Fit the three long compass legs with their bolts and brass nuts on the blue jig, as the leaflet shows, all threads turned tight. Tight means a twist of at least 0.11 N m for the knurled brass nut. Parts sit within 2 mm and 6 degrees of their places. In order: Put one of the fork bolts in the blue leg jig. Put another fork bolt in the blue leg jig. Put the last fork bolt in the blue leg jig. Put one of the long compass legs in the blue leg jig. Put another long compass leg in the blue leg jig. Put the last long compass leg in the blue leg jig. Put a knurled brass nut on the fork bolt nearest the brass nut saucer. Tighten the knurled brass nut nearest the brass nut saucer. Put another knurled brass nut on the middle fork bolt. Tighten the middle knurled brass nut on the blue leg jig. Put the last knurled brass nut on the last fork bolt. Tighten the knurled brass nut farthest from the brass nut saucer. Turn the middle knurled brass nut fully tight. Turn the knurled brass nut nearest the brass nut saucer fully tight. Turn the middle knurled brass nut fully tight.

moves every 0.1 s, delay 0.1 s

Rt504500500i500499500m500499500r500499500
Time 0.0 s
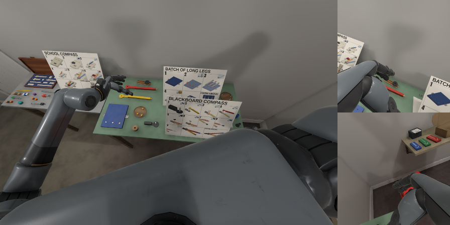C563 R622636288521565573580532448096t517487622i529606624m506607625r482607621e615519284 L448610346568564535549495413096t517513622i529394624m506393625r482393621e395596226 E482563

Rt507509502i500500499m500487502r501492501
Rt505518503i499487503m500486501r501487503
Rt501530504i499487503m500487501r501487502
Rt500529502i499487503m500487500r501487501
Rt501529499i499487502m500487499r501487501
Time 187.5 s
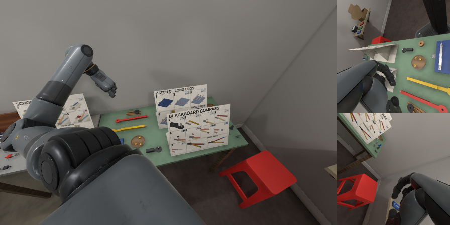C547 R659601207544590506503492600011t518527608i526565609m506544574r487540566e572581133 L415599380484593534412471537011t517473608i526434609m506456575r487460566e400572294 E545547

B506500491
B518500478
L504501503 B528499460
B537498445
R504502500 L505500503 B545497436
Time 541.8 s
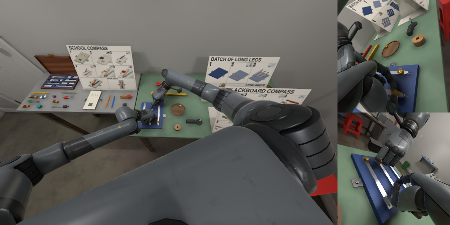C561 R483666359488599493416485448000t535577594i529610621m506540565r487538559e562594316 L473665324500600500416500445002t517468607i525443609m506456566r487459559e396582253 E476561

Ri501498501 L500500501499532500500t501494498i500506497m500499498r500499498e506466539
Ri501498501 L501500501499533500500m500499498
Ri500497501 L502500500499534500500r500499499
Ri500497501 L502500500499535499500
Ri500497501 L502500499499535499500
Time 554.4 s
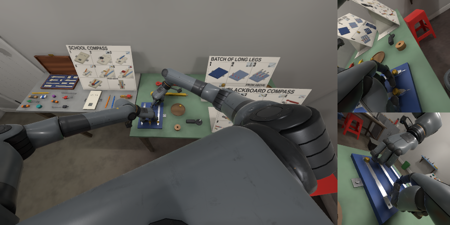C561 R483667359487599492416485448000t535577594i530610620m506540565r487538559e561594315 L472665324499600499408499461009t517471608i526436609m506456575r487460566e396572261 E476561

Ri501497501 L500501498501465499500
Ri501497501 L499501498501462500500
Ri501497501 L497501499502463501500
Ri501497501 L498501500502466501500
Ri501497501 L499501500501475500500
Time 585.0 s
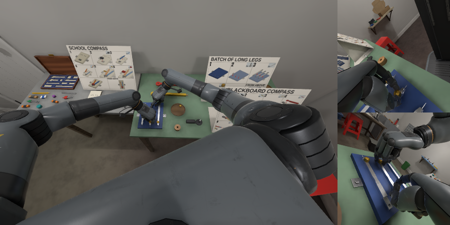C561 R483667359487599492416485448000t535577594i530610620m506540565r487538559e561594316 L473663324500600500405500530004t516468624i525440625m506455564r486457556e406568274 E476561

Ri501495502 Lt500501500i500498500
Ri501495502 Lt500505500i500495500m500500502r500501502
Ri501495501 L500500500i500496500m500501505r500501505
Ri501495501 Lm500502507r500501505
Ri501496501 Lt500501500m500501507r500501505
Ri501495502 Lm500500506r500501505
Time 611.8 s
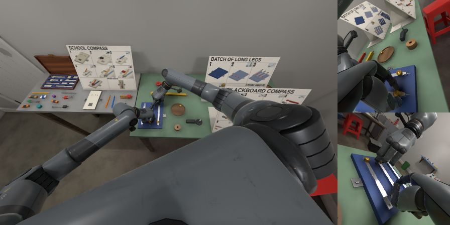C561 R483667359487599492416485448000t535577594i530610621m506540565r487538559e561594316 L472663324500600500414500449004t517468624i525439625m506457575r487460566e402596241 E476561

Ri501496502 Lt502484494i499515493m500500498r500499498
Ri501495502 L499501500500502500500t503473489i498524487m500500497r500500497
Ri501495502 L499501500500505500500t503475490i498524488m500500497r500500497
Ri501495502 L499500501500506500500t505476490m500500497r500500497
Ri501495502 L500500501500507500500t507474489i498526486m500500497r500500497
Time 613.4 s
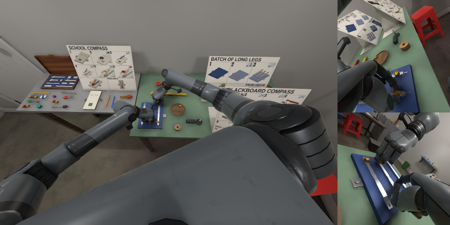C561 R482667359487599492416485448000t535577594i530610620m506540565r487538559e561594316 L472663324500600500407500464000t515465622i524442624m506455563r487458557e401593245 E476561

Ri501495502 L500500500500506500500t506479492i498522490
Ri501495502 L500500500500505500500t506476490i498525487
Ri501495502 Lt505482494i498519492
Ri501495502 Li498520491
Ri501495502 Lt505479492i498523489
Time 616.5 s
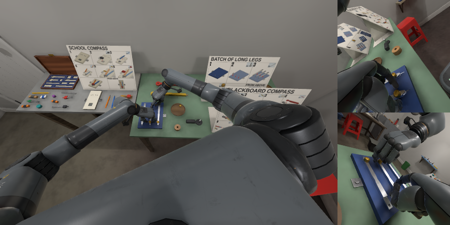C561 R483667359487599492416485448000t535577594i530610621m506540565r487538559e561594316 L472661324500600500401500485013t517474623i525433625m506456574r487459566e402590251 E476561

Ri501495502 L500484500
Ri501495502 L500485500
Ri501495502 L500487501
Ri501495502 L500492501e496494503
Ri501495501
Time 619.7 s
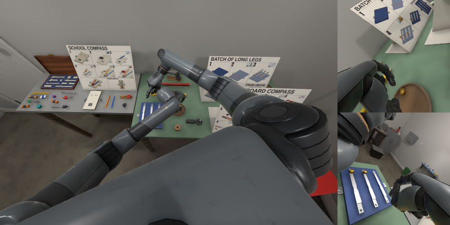C561 R478645367486598489421482441000t535577594i530610620m506540565r487538559e556585323 L522657355502600500444501417014t518475608i526434609m506457575r487460566e450600265 E476561

L505514508500495502500t500501500i500501500m500500501r500500501e510488512
L501508503t500497500i500503500m500500499r500500499e503495505
L500503501t500499501i500498501m500500501r500500501
hold
hold
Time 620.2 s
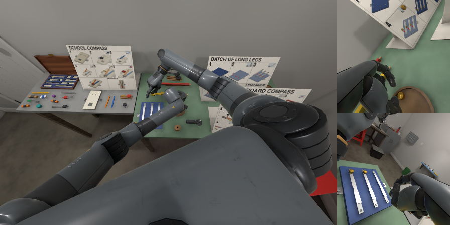C561 R478645367486598489421483441000t535577594i530610620m506540565r487538559e557585323 L523662357500600500448500415011t518473608i526435609m506457575r487460567e453597269 E476561

L500506500e499497503
L499512500e499495506
L498513501e501495505
L499511501e502496504
L500509500e502497503
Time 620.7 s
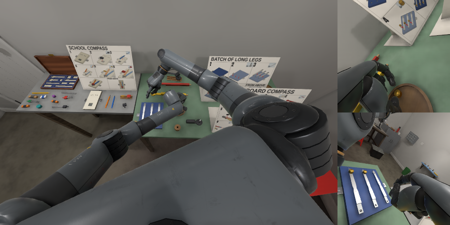C561 R478645367486598489421483441000t535577594i530610620m506540565r487538559e557585323 L523667357500600500448500415012t518474608i526434609m506457575r487460567e453595271 E476561

L500506500e501498503
L501503500
L500501500
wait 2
Lt500495500i500505500
Le498497503
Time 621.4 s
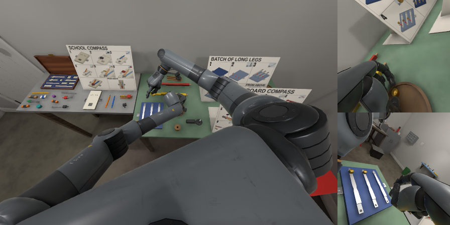C561 R478645367486598489421483441000t535577594i530610620m506540565r487538559e557585323 L523669357500600500448500415010t518473608i526435609m506457575r487460567e453594271 E476561

Li500505500
Li500505500
Lt500499500i500505500
Lt500498499i500505500
Lt500501499i500500499
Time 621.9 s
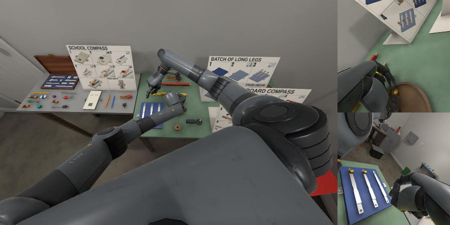C561 R478645367486598489421483441000t535577594i530610620m506540565r487538559e557585323 L523669357500600500448500415002t518469608i525443609m506457575r487460567e453593272 E476561

Lt500499498i500502498m500500498r500500498
Lt500497498m500500497r500500497
Li500503499m500500497r500500497
L500499499t501496499i500503499m500500497r500500497
L499499498i500504499m500500497r500500497e495498502
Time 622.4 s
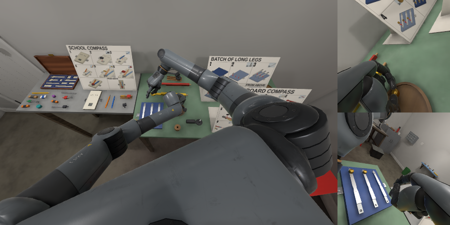C561 R478645367486598489421483441000t535577594i530610620m506540565r487538559e557585323 L523669357500600500448500415002t517468607i525443608m506456572r487460564e453593272 E476561

L497498496t501496499m500500497r500500497e490498503
L496498494i500505498m500500497r500500497e486499502
Re501497502 L495498492t501495499m500500497r500500497e484500500
L493499490m500500497e484500499
L494501491m500500497r500499498e486499500
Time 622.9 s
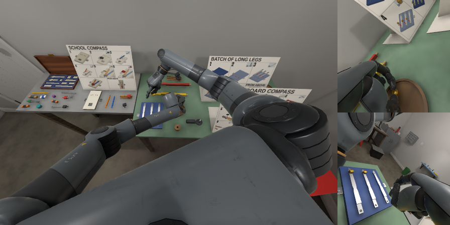C561 R478645367486598489421482441000t535577594i530610620m506540565r487538559e557585323 L521668354500600500448500415002t517468607i525443609m506456567r487460559e447593273 E476561

L496502493e490498501
L498501496e495498502
Li500505497m500499498r500499499
hold
hold
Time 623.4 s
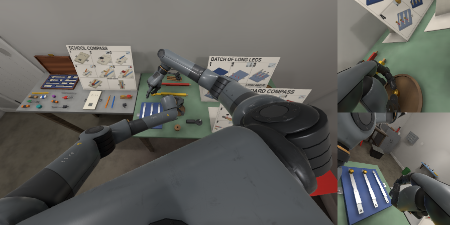C561 R478645367486598489421483441000t535577594i530610620m506540565r487538559e557585323 L519669351500600500448500415002t517468608i525443609m506456564r487458557e443592273 E476561

Lt500498499i500503499
Lt501500500i500501500m500501501
Lt500501500i500499500
Lt500502500i500498500
Lt500503500i500497500
Lt500503500i500497500
Lt500505501i501493500m500500504r500501504
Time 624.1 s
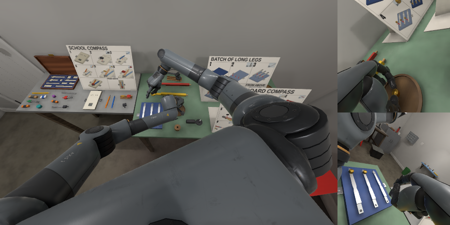C561 R478645367486598489421483441000t535577594i530610620m506540565r487538559e557585323 L519669351500600500448500415006t517471608i525440609m506456564r487458557e443592273 E476561

Lt500503500m500500506r500501505
Lm500501507r500501505
Lm500500506r500501505
Lm500499504r500501505
Lm500499503
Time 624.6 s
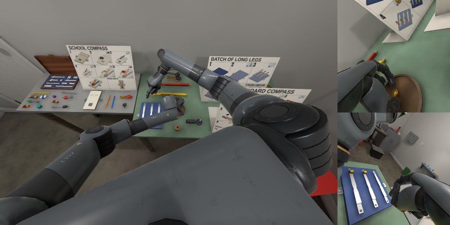C561 R478645367486598489421483441000t535577594i530610620m506540565r487538559e557585323 L519669351500600500448500415012t517474608i526434609m506457573r487460565e443592273 E476561

hold
hold
L500501500
L500503499e499497503
L500503499e498495505
L499502500e498495504
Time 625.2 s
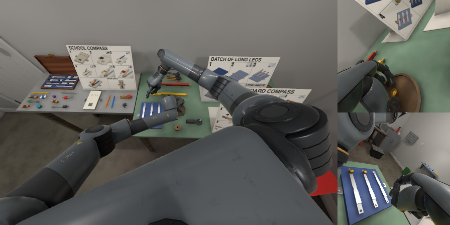C561 R478645367486598489421483441000t535577594i530610620m506540565r487538559e557585323 L519669351500600500448500415012t517474608i526434609m506456575r487460567e442591274 E476561

hold
hold
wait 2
Lt500497500i500503500
Lt500495500i500505500
Li500505500
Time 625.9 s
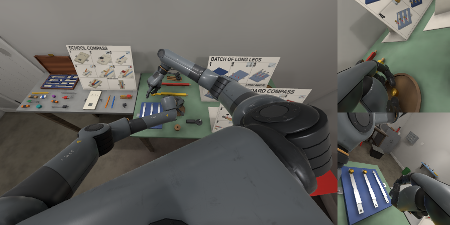C561 R478645367486598489421483441000t535577594i530610620m506540565r487538559e557585323 L519670351500600500448500415009t517472608i525436609m506456575r487460567e442591274 E476561

Li500505500
Lt500498500i500505500
Li500505500
Lt500498500i500501500
Lt500501499i500502499
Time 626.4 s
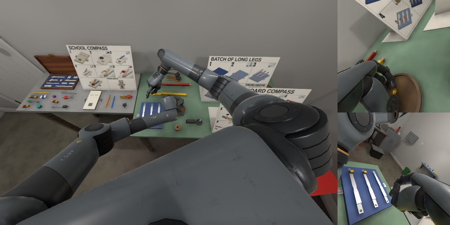C561 R478645367486598489421483441000t535577594i530610620m506540565r487538559e557585323 L519670351500600500448500415003t517469608i525441609m506456575r487460567e442591275 E476561

Lt501498498i500504497m500500497r500499498
Lt501497498i500505497r500500497
Lm500500497r500500497
L500498500t501495499i500505499m500500497r500500497
L500496500t500495499m500500497r500500497
L500493500m500500497r500500497
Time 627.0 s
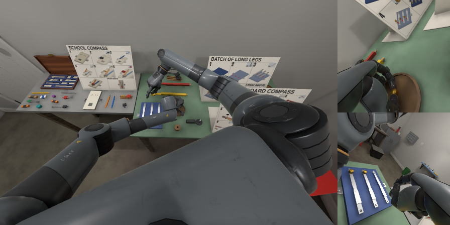C561 R478645367486598489421483441000t535577594i530610620m506540565r487538559e557585323 L519669351500600500448500415003t518469607i525443609m506456570r487460562e442590275 E476561

L500491500t501495498i500506497m500500497r500500497
L500490500
L500491500m500500497r500499497
L500494500
hold
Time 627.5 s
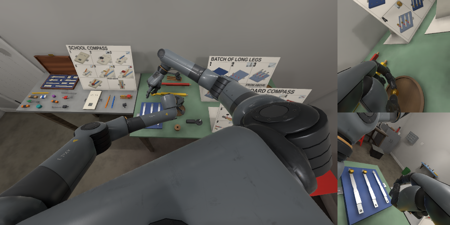C561 R478645367486598489421483441000t535577594i530610620m506540565r487538559e557585323 L519665351500600500448500415002t517468607i525443609m506456566r487459558e440589275 E476561

Lm500499498r500499499
hold
L500498499
L498491495501500500500
L493484490502499499500
L485482480504498497500
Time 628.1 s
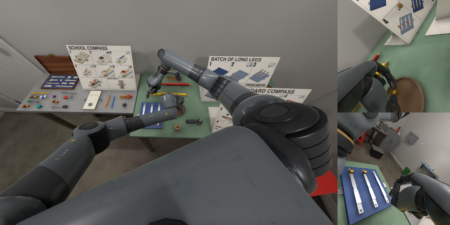C561 R478645367486598489421482441000t535577594i530610620m506540565r487538559e557585323 L519663350500600501448501415003t517468607i525443609m506455564r487458557e438589275 E476561

L477482469507498496500
L472484461509498495500e451513465
R499500499 L469488458509497494500e453513456
R496505498501501500500 L467489458509497494500e457513448
R493511497501502499500 L464489462510497495500e461509445
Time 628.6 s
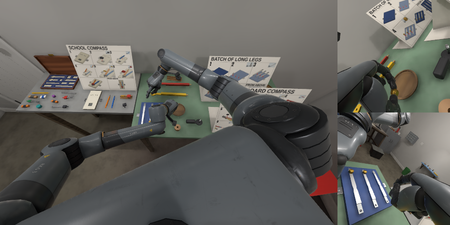C561 R478645367486598489421482441000t535577594i530610620m506540565r487538559e557585323 L507654334508599514452516413003t517468607i525443609m506455564r487458557e416595260 E476561

R491514496501503499500 L459492473509498498500
R489514496501503499500 L454497484507498501500
R490515497501503499500 L451504492502497503500
R490515497500503499500 L449509496496495504500e475480485
R491513497500503499500 L448506500490493503500
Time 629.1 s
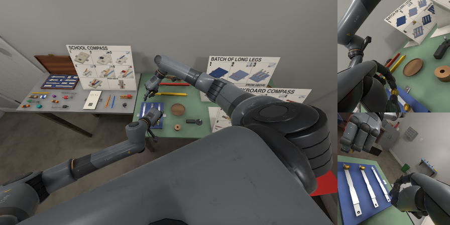C561 R473652366488599492417485446000t535577594i530610620m506540565r487538559e553588322 L481651322508596527458527413003t517468607i525443609m506455564r487458557e395592235 E476561

R493510498501503499500 L449503502487491501500
R496506498 L457504507486490501500
L468508510488490502500
L482512508492494503500
L494514503
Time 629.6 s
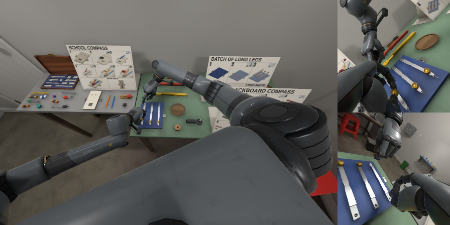C561 R470656364488599493416486448000t535577594i530610620m506540565r487538559e552589321 L459655324502600506473507404003t517468607i525443609m506455564r487458557e389582238 E476561

L499509501499499501500
L500503499
hold
hold
hold
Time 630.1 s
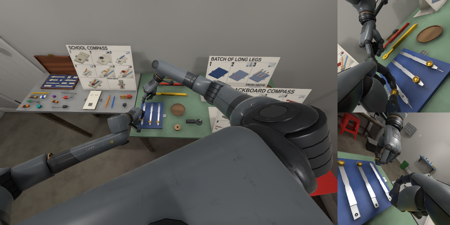C561 R470656364488599493416486448000t535577594i530610620m506540565r487538559e552589321 L458658325501600504474504404003t517468607i525443609m506455564r487458557e390583239 E476561

Le504509493
L500500500e509520484
Le513526479
Le516527478
Le519526478
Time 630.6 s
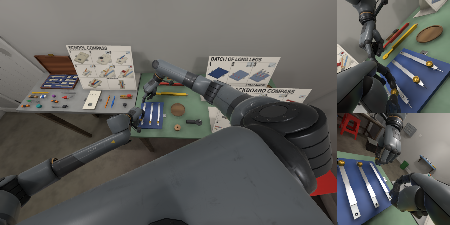C561 R470656364488599493416486448000t535577594i530610620m506540565r487538559e552589321 L458658325501600504474504404003t517468607i525443609m506455564r487458557e393590233 E476561

L500501500e522526479
L500501499e523524480
Le516515487
hold
hold
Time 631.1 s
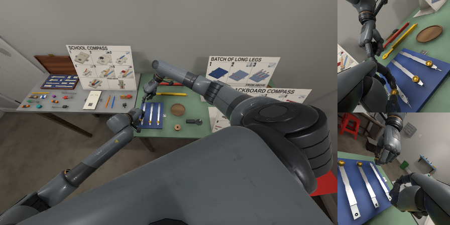C561 R470656364488599493416486448000t535577594i530610620m506540565r487538559e551589321 L458659325501600505474505404003t517468607i525443609m506455564r487458557e403602223 E476561

R499506494 L501504500
R499511489 L502507500501500500500
R500513488 L502509500
R500512491 L501508500
R500512495 L500507500
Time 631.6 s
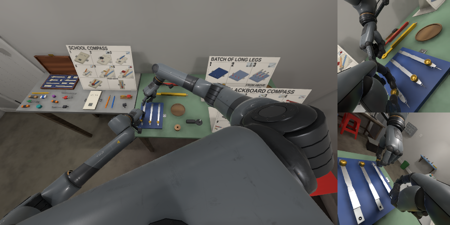C561 R470660361488599493416486448000t535577594i530610620m506540565r487538559e553591319 L459661325501600505474506404003t517468607i525443609m506455564r487458557e404603222 E476561

R499510498 L500505500
L500504500
R500501499 L500503500
hold
R501500500 L500501499
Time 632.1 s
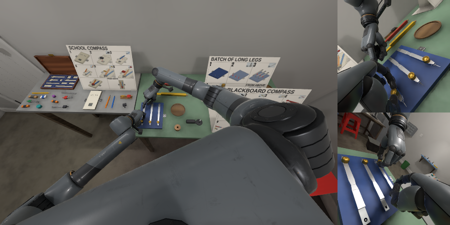C561 R470664359488599493416486448000t535577594i530610620m506540565r487538559e552592318 L459664325501600505474506404003t517468607i525443609m506455564r487458557e405604222 E476561

R500503500 L500501500
R500505500 L500502500
R500504500
R500503500
R500503500
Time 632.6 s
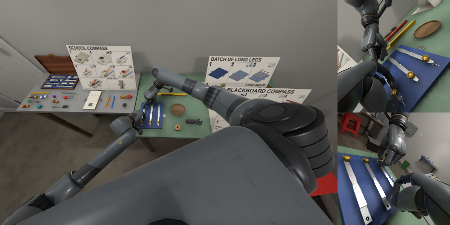C561 R470666359488599493416486448000t535577594i530610620m506540565r487538559e551593318 L459665325501600506474506404003t517469607i525443609m506455564r487458557e406604222 E476561

R500503500 L500500500
hold
R500502500
hold
Ri500499501
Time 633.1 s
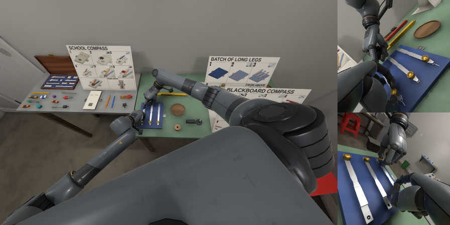C561 R470667360488599492416486448000t535577594i530611620m506540565r487538559e550593318 L459665325501600506474506404003t517469607i525443609m506455564r487458557e406604222 E476561

Ri500498501
hold
Lt501496499i500505497r500499500
Ri500498501 Lt500499500i500502499r500499500
Lt500501500i500499500r500501500
Lt500501500i500498500r500501500
Lt500502500i500498500
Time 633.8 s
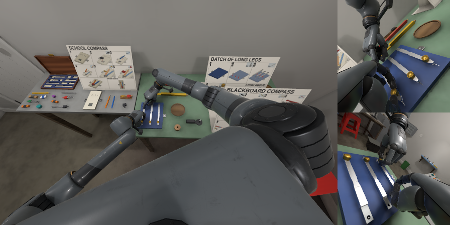C561 R470667360488599492416486448000t535577594i530611620m506540565r487538559e550593318 L459665325501600506474506404004t517469608i525443609m506455564r486457557e406604222 E476561

Ri500497501 Lt500503500i500498500
Lt500505500i500494500m500500502r500500502
Lt501502500m500501505r500501505
Lt501500500m500502507r500502506
Lm500501507r500501506
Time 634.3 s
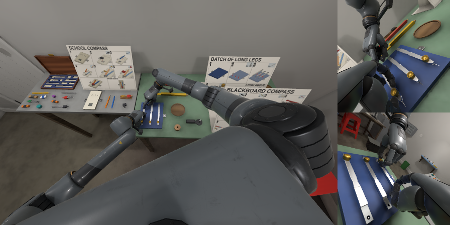C561 R470667360488599492416486448000t535577594i530610621m506540565r487538559e550593318 L459665325501600506474506404011t517474607i526436609m506456567r487459560e406604222 E476561

Lt500499500m500500506r500500505
L500500500498500500500
L500500500496500501500r500500502
L500499501496500501500
L500500500497500501500m500500501
